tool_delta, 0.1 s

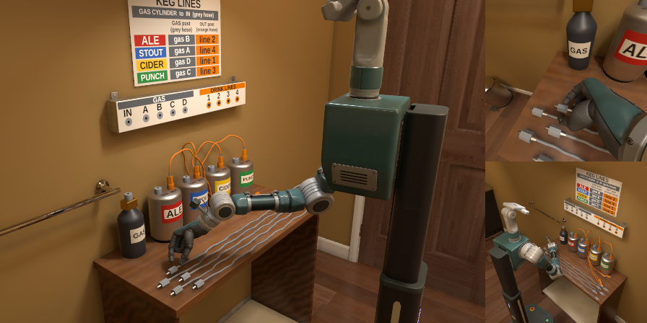R -202 680 1050, -26 79 -55, -79 15 59, 12, tips 15 28 124, 15 67 125, 7 44 74, -10 41 66, -22 39 60. Base. Camera 727, 0 32 95, 100 -1 0

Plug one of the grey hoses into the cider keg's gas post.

R493510515500500500499t500500500i500499500m500500500r500500499l500500500
